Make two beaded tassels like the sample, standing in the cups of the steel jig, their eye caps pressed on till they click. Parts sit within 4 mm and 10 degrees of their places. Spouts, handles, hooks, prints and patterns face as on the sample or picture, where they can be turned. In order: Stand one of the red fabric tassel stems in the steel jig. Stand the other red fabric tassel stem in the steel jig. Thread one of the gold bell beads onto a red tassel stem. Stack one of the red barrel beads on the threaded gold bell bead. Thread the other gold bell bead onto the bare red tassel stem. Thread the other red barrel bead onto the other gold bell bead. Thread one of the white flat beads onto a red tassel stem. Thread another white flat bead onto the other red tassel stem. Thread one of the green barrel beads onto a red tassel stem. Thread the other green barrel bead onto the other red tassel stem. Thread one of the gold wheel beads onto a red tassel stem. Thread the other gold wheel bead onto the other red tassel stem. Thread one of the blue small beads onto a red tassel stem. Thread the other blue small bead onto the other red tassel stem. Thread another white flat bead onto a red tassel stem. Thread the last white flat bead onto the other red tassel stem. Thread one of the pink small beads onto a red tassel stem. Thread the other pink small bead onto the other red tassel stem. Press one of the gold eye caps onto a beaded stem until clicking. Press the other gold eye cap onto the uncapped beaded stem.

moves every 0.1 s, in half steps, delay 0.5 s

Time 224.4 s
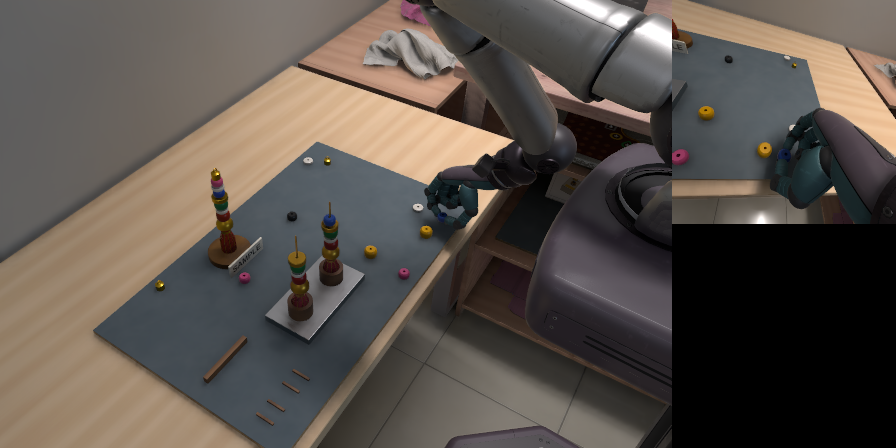C543 R541675439472594482446500584005t518532606i518561608m506544568r490540560l479540554e523554419

R415428420500524500500m500501498r499501499l500501499
R414432418500524500500e519398333
R411434418500526500500e533410327
R409440420500526500500m500501500r500502499e541426324
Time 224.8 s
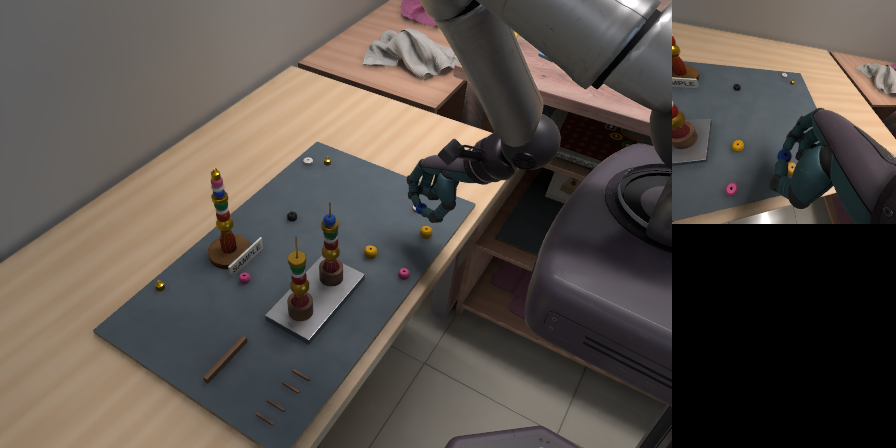C543 R528661427469594487460500592005t518532606i518561608m506544565r491540558l479540552e517534400

R409446422498528501500e546448323
R415456426498528501500
R423470435498526501500
R432484443497526500500
